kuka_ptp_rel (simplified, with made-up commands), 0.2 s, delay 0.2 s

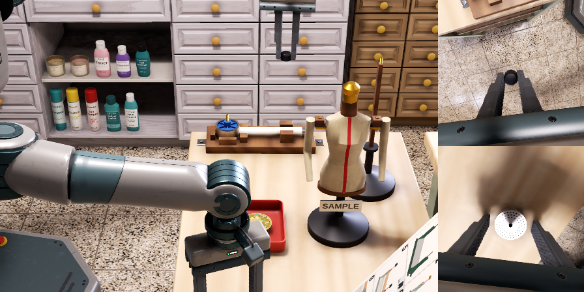R joints 93 37 -103 51 -81 82 -107, 770 -427 16, 0 0 -100, -86 -51 0, 80. L joints 102 32 -98 61 100 -93 123, 759 303 144, 0 0 -100, -100 -7 0, 24. Torso joints 568. Camera 958 -1268 924, -19 81 -55, 98 22 -2

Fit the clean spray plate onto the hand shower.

R: PTP_REL {A1 0.26, A2 0.03, A3 0.03, A4 0.14, A5 0.05, A6 0.32, A7 0.12}
R: GRIP(46.3)
L: GRIP(0.0)
